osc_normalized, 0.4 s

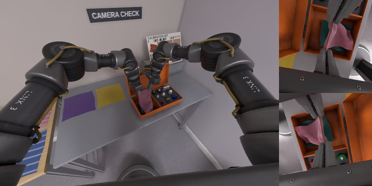R 628 -120 186, -6 24 -97, 94 34 3, 3. L 600 -45 177, 10 -22 -97, -94 -34 -2, 3. Base. Head -5 46. Camera 130 -7 661, 69 -6 -72, -9 -100 0

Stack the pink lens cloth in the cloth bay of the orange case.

[0.139, 0.050, -0.154, -0.005, 0.011, 0.004, 0.96, 0.137, 0.049, -0.151, -0.003, 0.005, 0.000, 0.99, 0.000, 0.000, 0.000, 0.000, 0.000]
